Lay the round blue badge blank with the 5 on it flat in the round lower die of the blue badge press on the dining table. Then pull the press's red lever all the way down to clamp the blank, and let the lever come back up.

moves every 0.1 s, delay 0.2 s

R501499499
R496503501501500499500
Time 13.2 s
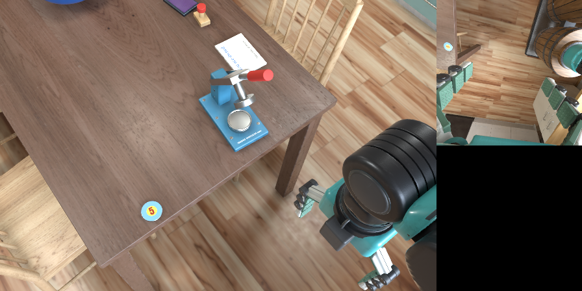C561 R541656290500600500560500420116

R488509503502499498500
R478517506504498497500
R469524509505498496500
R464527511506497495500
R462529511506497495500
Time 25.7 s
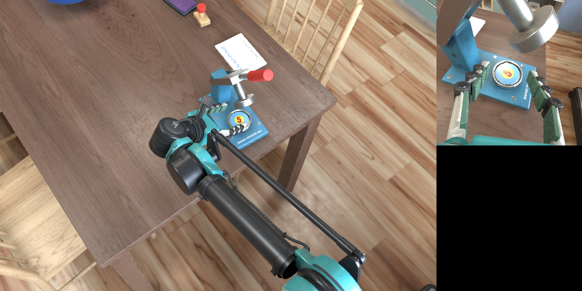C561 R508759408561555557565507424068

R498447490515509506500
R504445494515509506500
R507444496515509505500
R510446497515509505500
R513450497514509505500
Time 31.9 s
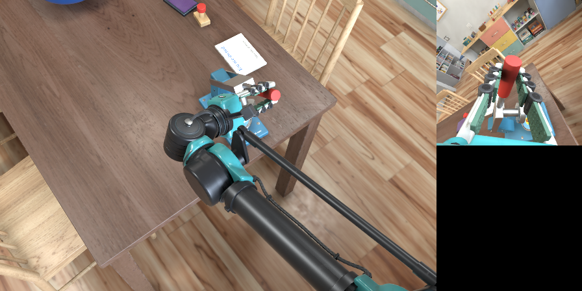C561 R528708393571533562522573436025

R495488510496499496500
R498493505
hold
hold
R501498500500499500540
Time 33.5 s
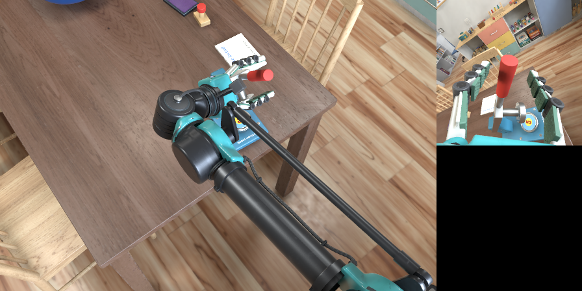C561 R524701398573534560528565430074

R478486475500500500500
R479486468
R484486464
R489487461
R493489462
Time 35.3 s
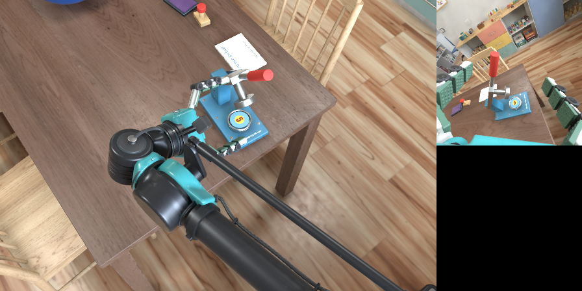C561 R508690370573534559528564429116

done
